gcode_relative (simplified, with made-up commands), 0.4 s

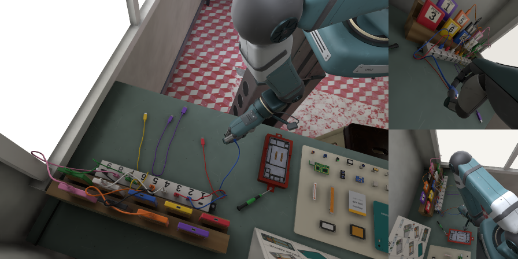R 149 -272 884, 3 -15 -99, 27 -95 15, 2, tips 18 34 106, 18 57 108, 6 45 62. Base. Camera 434 -503 1599, -43 15 -89, 18 98 7

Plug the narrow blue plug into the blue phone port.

G91 G1 X13.2 Y-18.0 Z16.9 A1.7 B-11.8 C-11.1 S0.0
